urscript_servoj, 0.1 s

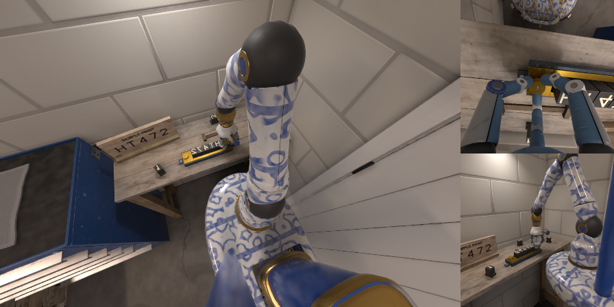R joints 8 18 7 130 -4 32 -66, 398 -7 42, -1 0 -100, 38 92 0, 19, tips 0 -17 145, 16 5 145, -18 10 146. Torso joints 541. Base. Camera 0 128 687, 45 -17 -88, -36 -93 0
servoj([0.1317, 0.3183, 0.1194, 2.2741, -0.0649, 0.5586, -1.1438])
rq_move(220)
set_thumb([0.000, -0.017, 0.145])
set_index([0.016, 0.005, 0.145])
set_middle([-0.018, 0.010, 0.146])
set_torso([0.541])
set_base([0.000, 0.000, 0.0000])

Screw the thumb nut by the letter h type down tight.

servoj([0.1315, 0.3188, 0.1196, 2.2744, -0.0655, 0.5577, -1.1426])
rq_move(223)
set_thumb([0.002, 0.005, 0.132])
set_index([-0.022, 0.008, 0.123])
set_middle([0.007, -0.022, 0.120])
set_base([0.000, 0.000, -0.0001])
